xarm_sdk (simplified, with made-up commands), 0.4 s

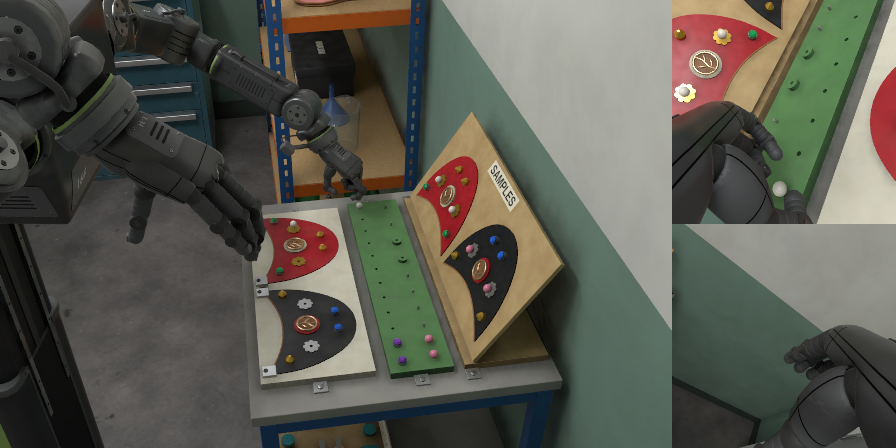R 365 -388 546, 0 0 -100, 100 0 0, 81, tips 13 -10 103, 18 89 104, 3 90 105, -11 90 102, -24 88 86. L 449 388 40, 0 0 -100, -91 41 0, 18, tips 14 -18 90, 14 -61 92, 5 -37 63, -9 -34 55, -18 -33 50. Base. Camera 517 -872 923, -5 80 -60, 100 5 -2
right.set_servo_cartesian([365.5, -387.8, 545.9, -179.8, -0.1, 90.1])
right.set_gripper_position(850)
right.move_thumb(12.5, -10.4, 103.3)
right.move_index(17.8, 89.0, 104.3)
right.move_middle(3.3, 89.6, 105.3)
right.move_ring(-10.5, 89.9, 102.2)
right.move_little(-23.7, 87.8, 85.8)
left.set_servo_cartesian([448.9, 387.6, 40.2, 179.8, 0.0, -114.3])
left.set_gripper_position(190)
left.move_thumb(14.3, -18.0, 90.4)
left.move_index(13.9, -60.5, 91.7)
left.move_middle(5.5, -36.7, 62.6)
left.move_ring(-8.5, -33.8, 55.2)
left.move_little(-18.1, -32.6, 49.9)
base.move(0.0, 0.0, 0.0)

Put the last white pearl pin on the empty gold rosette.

right.set_servo_cartesian([365.0, -388.1, 545.9, -179.8, -0.2, 90.1])
left.set_servo_cartesian([483.1, 407.5, 22.3, 180.0, 0.1, -114.3])
left.set_gripper_position(192)
left.move_thumb(13.9, -17.5, 90.4)
left.move_index(13.3, -60.1, 91.6)
left.move_middle(5.5, -36.7, 62.7)
left.move_ring(-8.6, -34.1, 55.4)
left.move_little(-17.5, -32.9, 49.0)
base.move(0.0, 0.1, 0.0)
